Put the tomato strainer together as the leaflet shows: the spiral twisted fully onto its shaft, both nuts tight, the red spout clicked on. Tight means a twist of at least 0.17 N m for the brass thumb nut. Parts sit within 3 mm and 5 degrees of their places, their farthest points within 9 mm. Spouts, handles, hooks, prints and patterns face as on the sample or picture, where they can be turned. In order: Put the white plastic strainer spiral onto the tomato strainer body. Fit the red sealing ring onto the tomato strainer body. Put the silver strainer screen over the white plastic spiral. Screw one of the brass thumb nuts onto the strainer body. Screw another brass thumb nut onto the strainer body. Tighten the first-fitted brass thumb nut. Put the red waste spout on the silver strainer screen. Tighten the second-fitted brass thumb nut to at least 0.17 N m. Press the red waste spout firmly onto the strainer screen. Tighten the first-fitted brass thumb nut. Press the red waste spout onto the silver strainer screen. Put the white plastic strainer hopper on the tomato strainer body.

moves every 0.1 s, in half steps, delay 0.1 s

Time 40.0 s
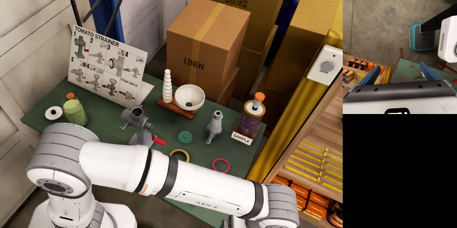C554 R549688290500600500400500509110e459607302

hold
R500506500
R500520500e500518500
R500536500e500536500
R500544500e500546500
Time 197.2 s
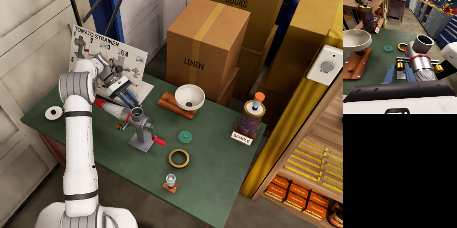C554 R465745436568551448453476415025e433664390

hold
hold
R500500500505500497510
R500500500503500498505
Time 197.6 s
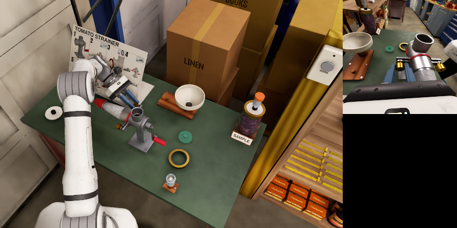C554 R465745436569552450453480414025e432662389

hold
hold
R500498500
R493494504
R484488508503500501530
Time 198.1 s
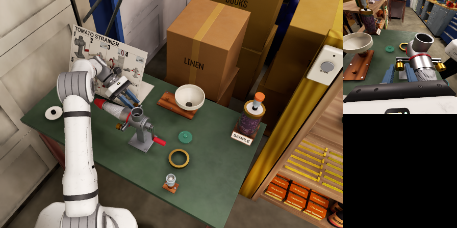C554 R465745436570552451453482414030e432662388

R468476513504500502500
R453462512507500503500
R432454501513500506500
R414456489520502509500
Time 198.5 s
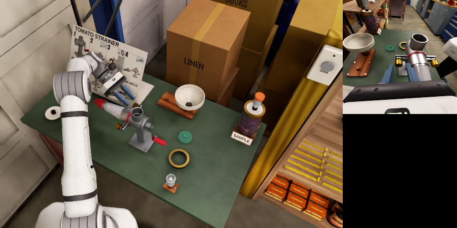C554 R459741438569554452453483413038e429661387

R410478479525504513500
R418508480526504511500
R441534486523502509500
R464546492514500507500
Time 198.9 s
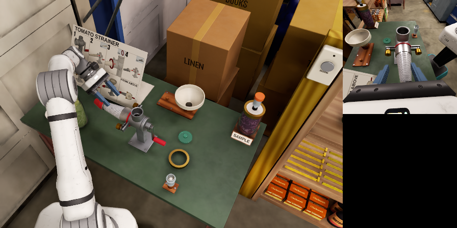C554 R441736435564566461452495412060e423651379

R484546498507500503500
R496542500
R500530500
R502518499
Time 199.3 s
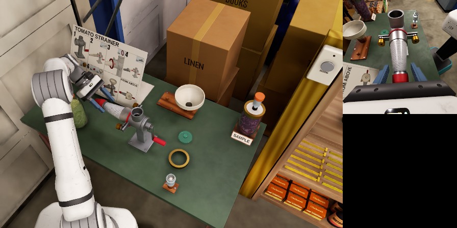C554 R436745434562570466452500412060e420652379

R502508499
hold
hold
R500498500500500500468
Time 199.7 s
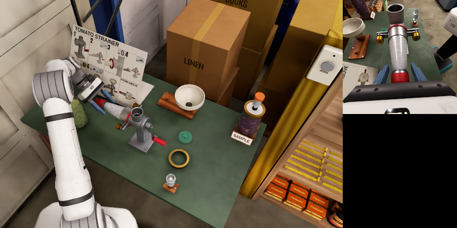C554 R436748434562570466452500412060e420654380

hold
hold
hold
hold
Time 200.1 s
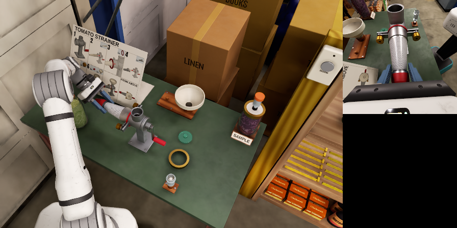C554 R436748434562570466452500412043e420654380

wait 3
R499498498
R499496498
R499494498
R499492498
R499488498
R499486498
R499484498500500500500
hold
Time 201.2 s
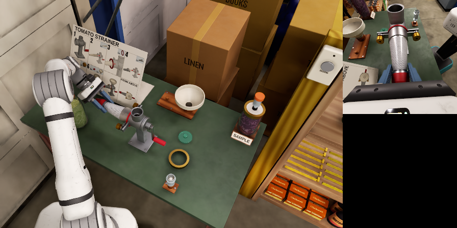C554 R436748434562571466452500412042e420653380

R499482498
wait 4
R499482498
R497480499
hold
hold
hold
R499482498
R499484498
R499490498
R499494498
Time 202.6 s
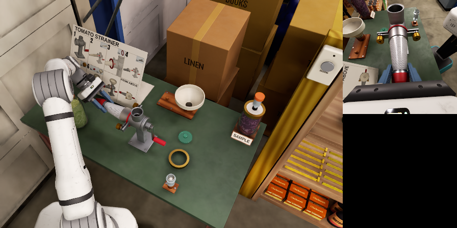C554 R436748434562571466452500412042e421653379

R501496497
R501500497499500498512
hold
hold
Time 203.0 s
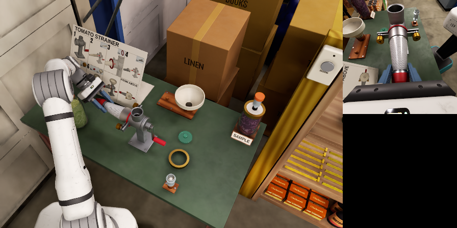C554 R436748434562571466452500412042e420653380

hold
R500502500
R500488500
R502472499500502500472
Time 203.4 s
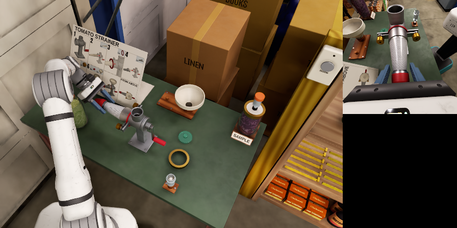C554 R437747434562570466452500412054e420653380

R510450501504508502500
R522434505508518505500
R541430509513532506500
R560438516519544507500
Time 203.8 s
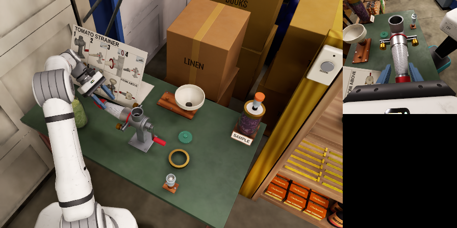C554 R439738435559572464447501415044e423649377

R576458525524550508500
R584482531529552508500
R589502538530554506500
R592516543532554508500
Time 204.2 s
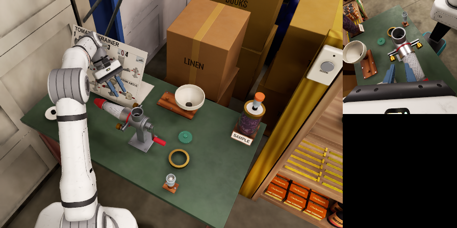C554 R453729440541582460421510440026e436647377

R596526545532554508500
R597530547530552506500
R598532548530552506500
R599534550532554505500
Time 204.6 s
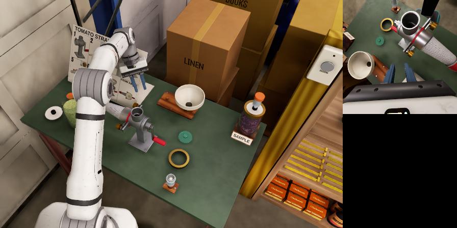C554 R473734449521592467403514479026e450652380

R601534549532554505500
R600534547532552508500
R597534547530550506500
R590530544528546506500
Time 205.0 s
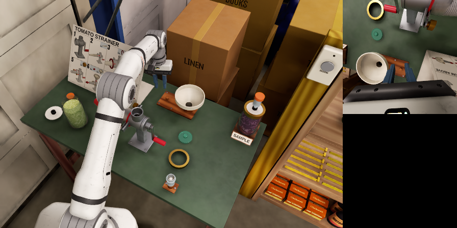C554 R495741460506598483403509521026e465660383

R567522533522536505500
R543514522516524502500
R519506511
hold
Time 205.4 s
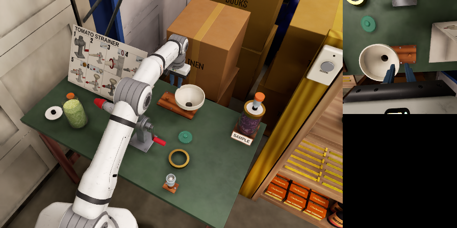C554 R510746467499600498412500547026e474666384

hold
hold
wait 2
R500508500
R500518500
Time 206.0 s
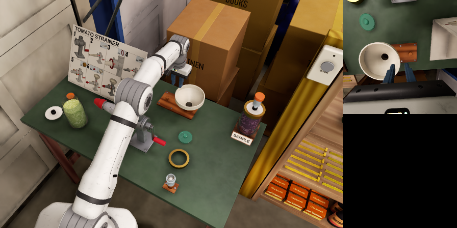C554 R510747468500600499412500548026e475667384

R500536500
R501546497
R501544497
R500534500
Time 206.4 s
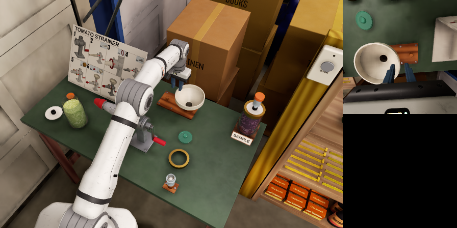C554 R510753468500600499412500548026e475669385

R500522500
R500514500
hold
hold
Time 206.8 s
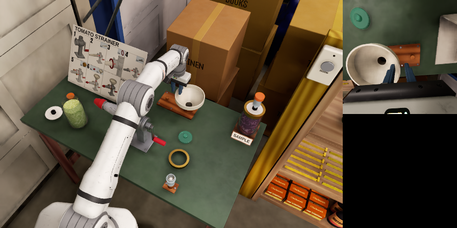C554 R510759468500600499412500548026e476671386

R500498500500502500496
hold
R500500500500500500496
hold
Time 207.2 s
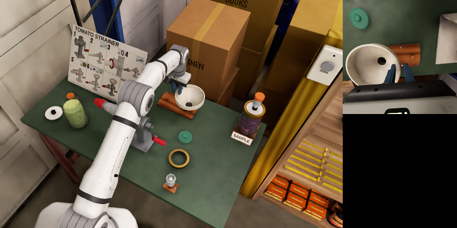C554 R510759468500600499413500548022e476671386

R500500500500500500496
hold
R499498498500500500496
hold
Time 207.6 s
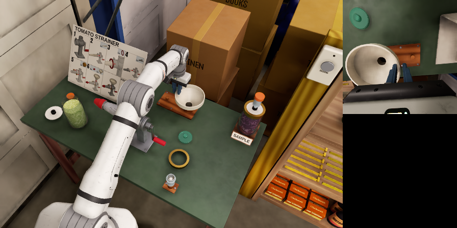C554 R510759468500600499412500548014e476671387

R500498500500500500497
R500500500
R500500500500500500497
hold
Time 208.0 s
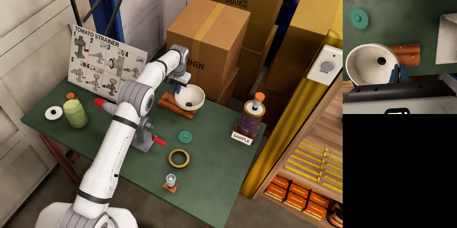C554 R510759468500600499412500548005e476671386

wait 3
R500498500500500500505
hold
hold
R501498497
hold
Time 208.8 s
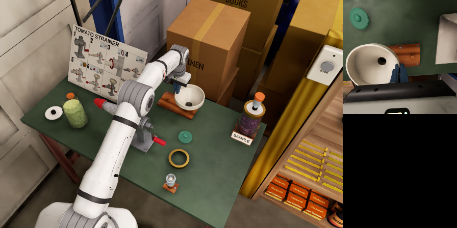C554 R510759468500600499412500548002e476671386

hold
hold
R500488500
R499476498
R495456496
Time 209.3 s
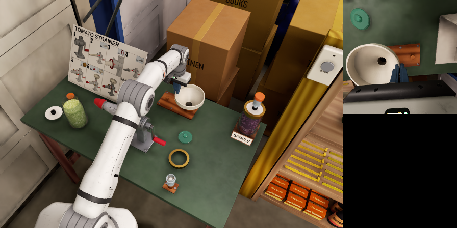C554 R510757468499600499412500548002e476671386

R490438492
R474426481
R458422468499500498500
R443422456496500498500
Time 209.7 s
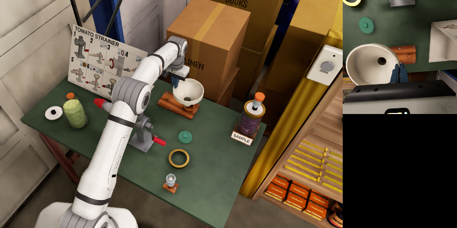C554 R507745465500600499412500548002e473663383

R433422448496500498500
R429422446
R430422443498500497500
R430424443
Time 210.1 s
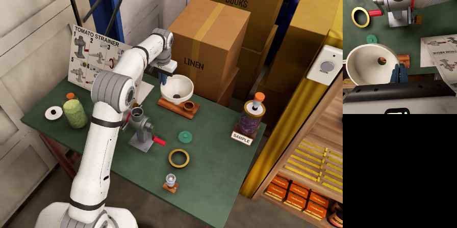C554 R493728454501600498412502548002e464646372

R430426443
R427428442499500498500
R426432441498500497500
R423438440
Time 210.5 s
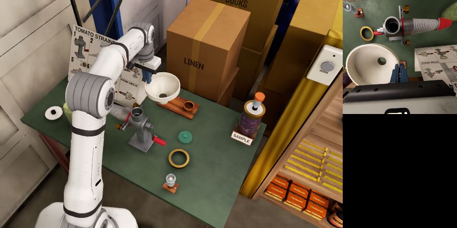C554 R478713442503600498413504548002e454633357

R423448440500498500500
R423466440502498503500
R425484444503500505500
R441498457502502506500
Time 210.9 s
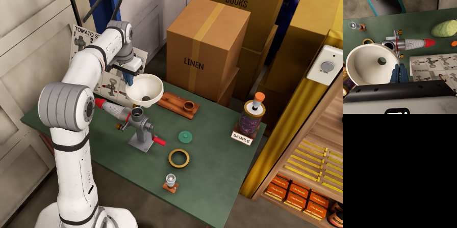C554 R461704429503600499412503548002e446624342

R463502472500500504500
R482502488499500503500
hold
R500500500
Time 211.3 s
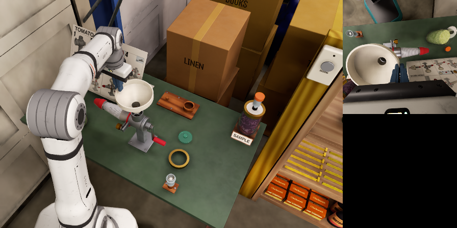C554 R454704424500600500412500548002e444621335

hold
hold
hold
R500502500
R500506500
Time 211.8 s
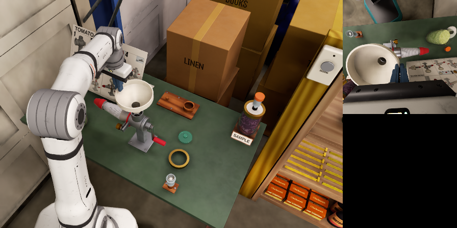C554 R454704424500600499412500548002e444621335

R500510500
R500516500
R500518500
R500520500
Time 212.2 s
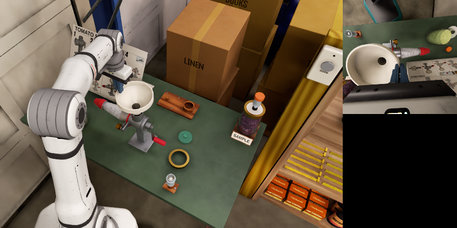C554 R454707424500600499412500548002e444621335

R500520500
R500520500499498498500
R500520500
R502522499
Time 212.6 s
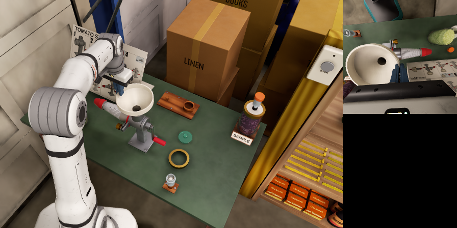C554 R454711424501600499412501548002e444622337

R502524499
R502522499
R502516499
R502512499501500502514
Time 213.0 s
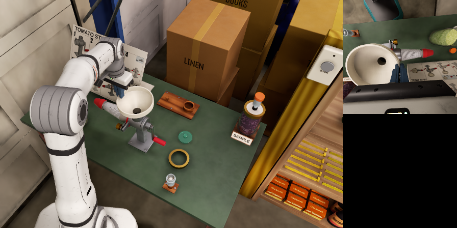C554 R454715424501600499412501547002e444622338

hold
hold
hold
hold
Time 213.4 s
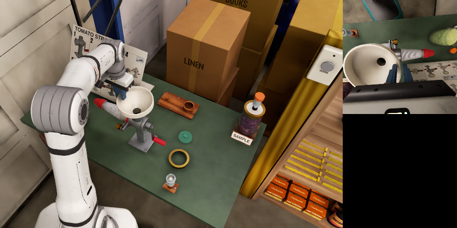C554 R454716424500600499412500547016e444623339

hold
hold
R500490500
R500480500
R500464500
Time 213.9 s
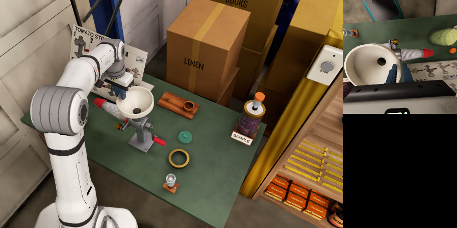C554 R454715424500600499412500547016e444622338

R500450500500500500540
R500436500498500501540
R500428500498500501540
R500428500500500500540
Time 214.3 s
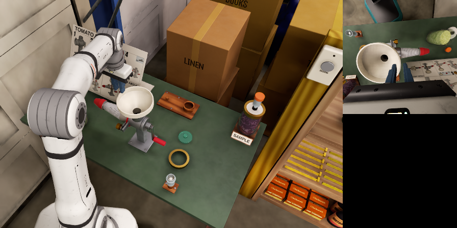C554 R454704424500600499412500547022e444622336

R499436498500500500540
R499454498500500500540
R500470500500500500535
hold
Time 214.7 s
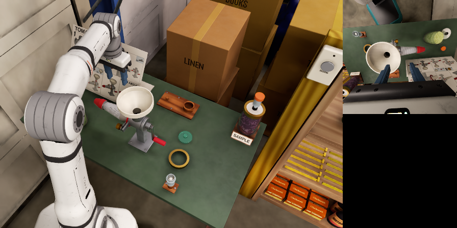C554 R454692424500600499412500547058e443621333

R500496500
hold
hold
hold
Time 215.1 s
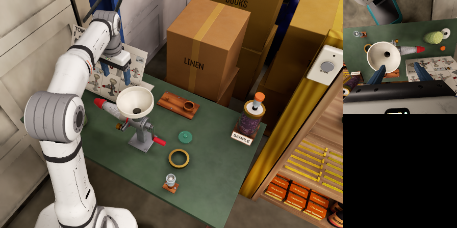C554 R454691424500600499412500547079e443621333

hold
hold
hold
hold
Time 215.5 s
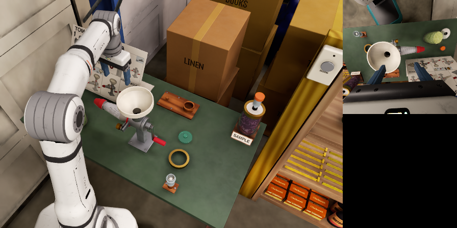C554 R454691424500600499412500547079e443621333

hold
hold
hold
hold
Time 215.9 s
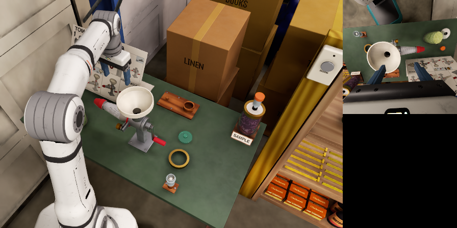C554 R454691424500600499412500547079e443621333

done
